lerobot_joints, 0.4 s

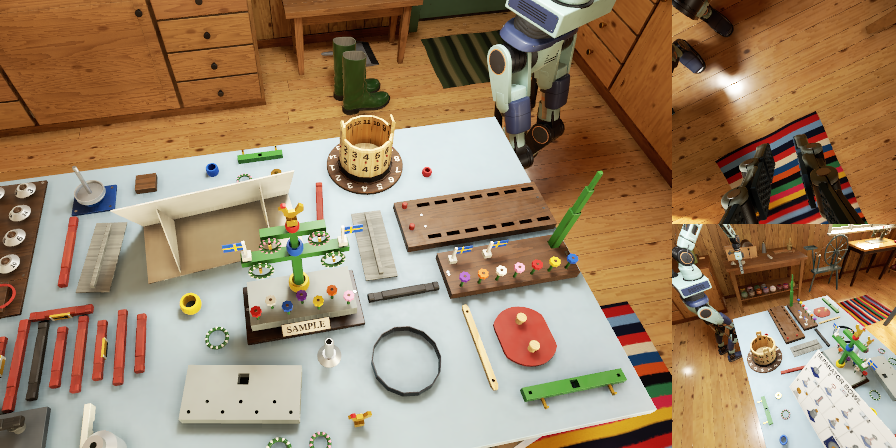R joints -2 39 14 104 -15 38 -123, 513 108 150, 1 -1 -100, 54 84 0, 24. Torso joints 435. Base. Camera 864 -1430 1108, -49 32 -81, 55 84 0
{"j1.pos": -2.1, "j2.pos": 39.3, "j3.pos": 14.0, "j4.pos": 103.7, "j5.pos": -15.2, "j6.pos": 38.2, "j7.pos": -122.6, "grip.pos": 17, "t1.pos": 435.3, "forward.pos": 0.0, "left.pos": 0.0, "turn_left.pos": 0.0}

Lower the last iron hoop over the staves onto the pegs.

{"j1.pos": -2.0, "j2.pos": 39.3, "j3.pos": 14.0, "j4.pos": 103.7, "j5.pos": -15.1, "j6.pos": 38.3, "j7.pos": -122.7, "grip.pos": 17, "t1.pos": 435.3, "forward.pos": 72.9, "left.pos": 27.4, "turn_left.pos": -9.8}
